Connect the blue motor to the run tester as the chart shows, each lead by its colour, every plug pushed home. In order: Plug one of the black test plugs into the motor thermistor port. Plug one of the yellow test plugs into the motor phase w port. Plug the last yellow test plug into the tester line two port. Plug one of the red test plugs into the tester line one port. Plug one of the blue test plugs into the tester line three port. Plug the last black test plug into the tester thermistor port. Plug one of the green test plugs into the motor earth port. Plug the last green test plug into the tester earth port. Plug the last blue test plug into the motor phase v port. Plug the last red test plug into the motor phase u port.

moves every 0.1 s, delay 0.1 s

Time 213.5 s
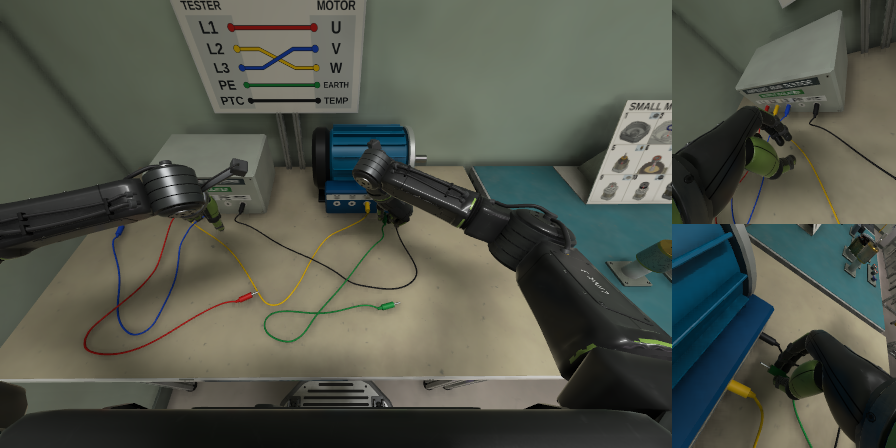C552 R535636358483598511598517501008t515534624i523557626m507557625r490543556l478541551e576585304 L430615337505600504562500422021t515472624i523435625m506435626r490459566l479461560e378561275 E500552

R501498508498499500500
R501499505
R502499503
R501499503
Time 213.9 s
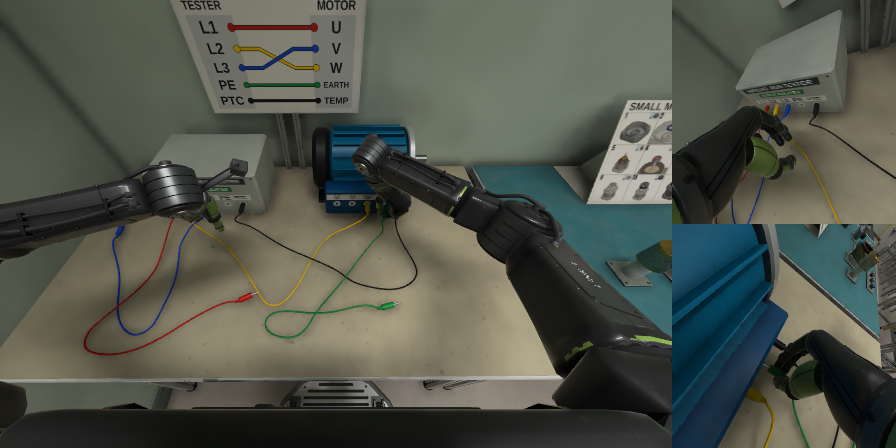C552 R535636363483598505598517501008t515534624i523557626m507557625r490543556l478541551e572583306 L430615337505600504562500422021t515472624i523435625m506435626r490459566l479461560e378561275 E500552

R500499502
R500499501501500500500
hold
R501499500
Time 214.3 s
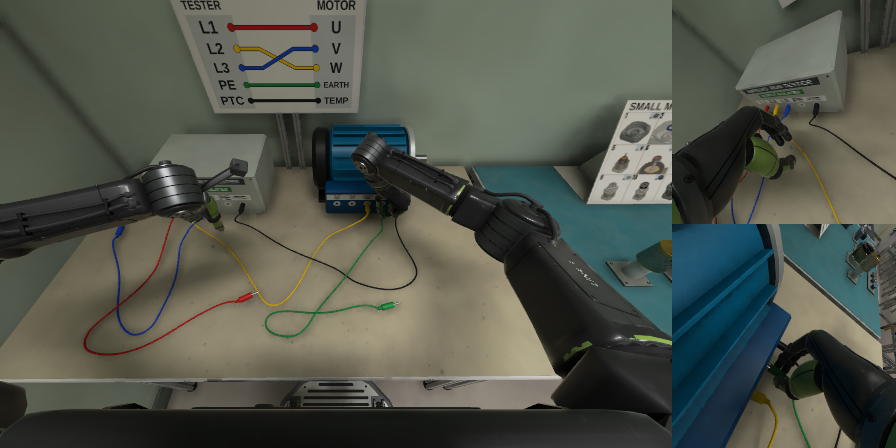C552 R535636364483598506598517501008t515534624i523557626m507557625r490543556l478541551e572583306 L430615337505600504562500422021t515472624i523435625m506435626r490459566l479461560e378561275 E500552

hold
R501498499
Rt502524491i498488496m498489495
R502499501500499500500t502526490i498487495m498488494e500495502
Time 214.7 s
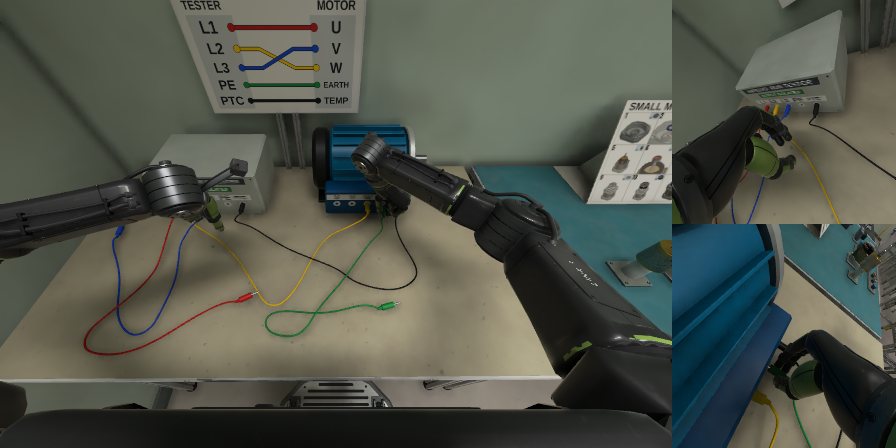C552 R535636364483598506598517501008t515534624i523557626m507557625r490543556l478541551e571583306 L430615337505600504562500422021t515472624i523435625m506435626r490459566l479461560e378561275 E500552

R502499504500498500500m499487494
R502499505t503526489
R500498504500500501500
R500498503
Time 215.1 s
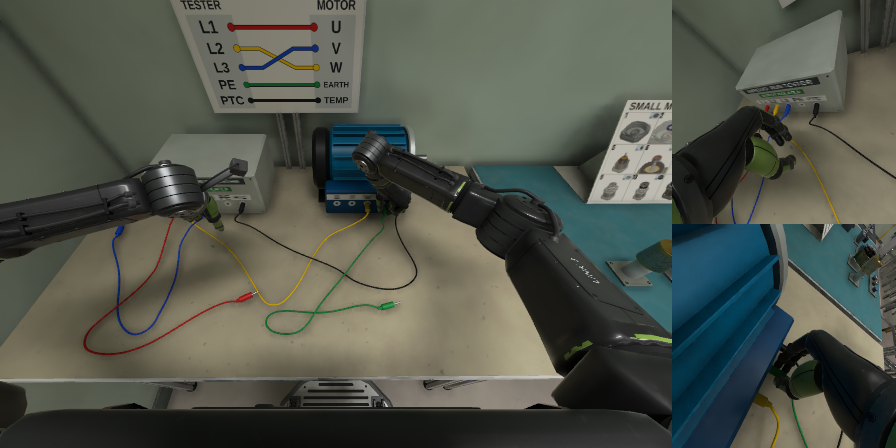C552 R536636366483598505598517503008t514534624i524557626m507557626r490543556l478541551e571581307 L430615337505600504562500422021t515472624i523435625m506435626r490459566l479461560e377561275 E500552

R500499502
hold
hold
R500498501501501500500t504529487i497485493m498485492
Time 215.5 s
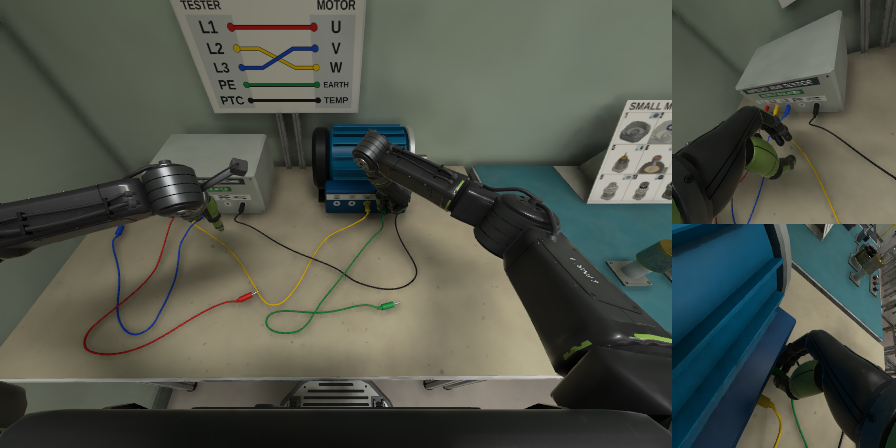C552 R535636366482598505598518502008t515535624i524557626m508557626r490543556l478541551e571581307 L430615337505600504562500422021t515472624i523435625m506435626r490459566l479461560e378561275 E500552

R500498502502502500500t504531486i496484493m497484491
R500498504t505532485
R499498506503501500500
R500498508503501500500m502484491
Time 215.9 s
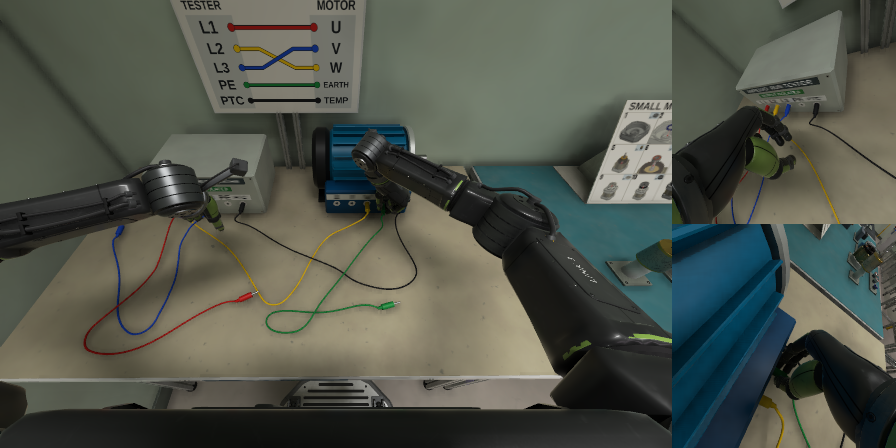C552 R535636367482598507598518501007t513535624i522557625m503557625r490543556l478541551e570581308 L430615337505600504562500422021t515472624i523435625m506435626r490459566l479461560e377561276 E500552

R500498510503501501500
R500498510
R500498509
R501498503502500500500t510532485i499484493m505483491
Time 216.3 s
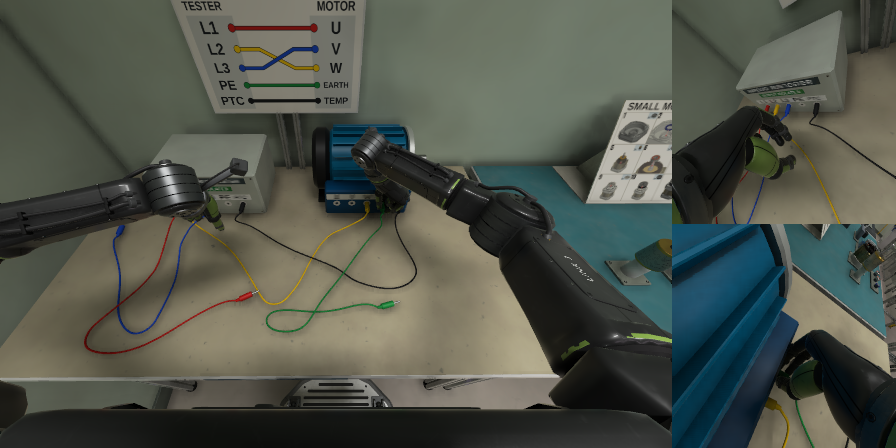C552 R535636370482598509598518500007t510535624i521557625m500557625r490543556l478541551e568581309 L430615338505600504562500422021t515472624i523435625m506435626r490459566l479461560e377561276 E500552

R501498497502499500500
R501498496501498500500
R501498496501498500500
R501498496501498500500
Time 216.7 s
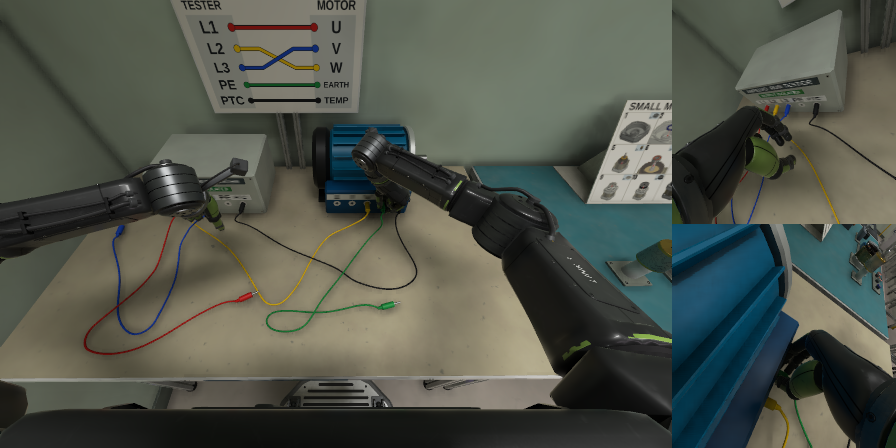C552 R535636369482598510598517502007t513535624i522557625m502557625r490543556l478541551e570581307 L430615337505600504562500422021t515472624i523435625m506435626r490459566l479461560e378561276 E500552

R501498497500499500500
hold
hold
Rt504525490i498487495m503486493 L513501493500501500500e505499508
